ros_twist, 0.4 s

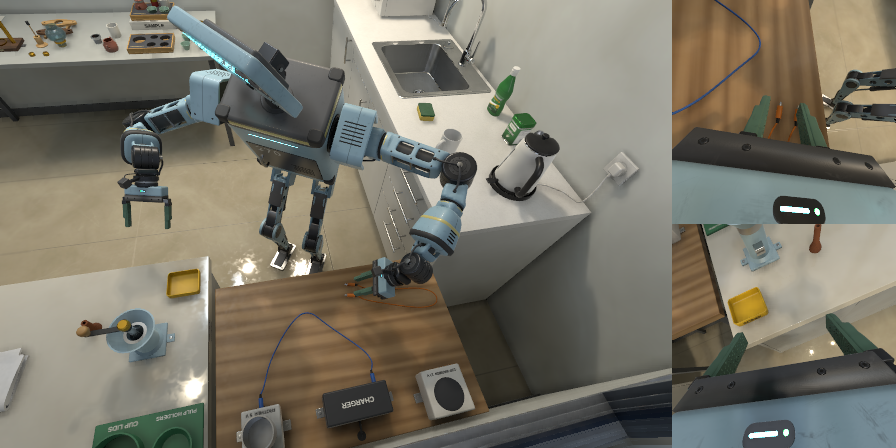R 499 -296 153, 68 20 -70, 29 -96 1, 110. L 452 395 96, 17 -66 -73, -97 -26 2, 38. Base. Camera 889 389 1044, -55 -12 -82, -30 95 7

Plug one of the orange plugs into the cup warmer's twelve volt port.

right_twist: {linear: {x: 0.000, y: 0.000, z: 0.000}, angular: {x: 0.00, y: 0.00, z: 0.00}}
right_gripper: {position: 0.110}
left_twist: {linear: {x: -0.014, y: 0.024, z: -0.068}, angular: {x: 0.07, y: -0.01, z: 0.02}}
left_gripper: {position: 0.038}
cmd_vel: {linear: {x: 0.000, y: 0.000}, angular: {z: 0.000}}
